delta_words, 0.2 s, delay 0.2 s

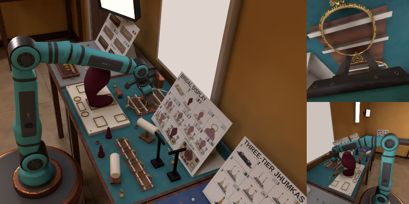R 35 1099 1467, 24 96 10, -43 2 90, 45. Camera 1125, 4 60 80, 100 -6 0

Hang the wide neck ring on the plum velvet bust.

R near 1 close 45
